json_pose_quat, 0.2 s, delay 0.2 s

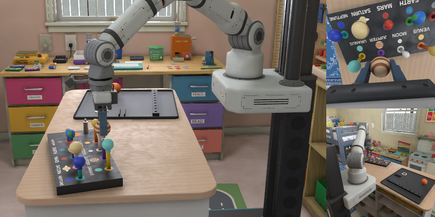R 597 416 124, 0 0 -100, 12 -99 0, 44. Base. Camera 527 1598 553, -9 -95 -30, -100 9 1
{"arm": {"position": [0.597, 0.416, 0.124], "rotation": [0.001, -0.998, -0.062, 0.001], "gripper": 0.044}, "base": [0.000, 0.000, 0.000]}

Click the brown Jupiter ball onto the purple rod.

{"arm": {"position": [0.597, 0.416, 0.119], "rotation": [0.001, -0.998, -0.062, 0.000], "gripper": 0.034}}
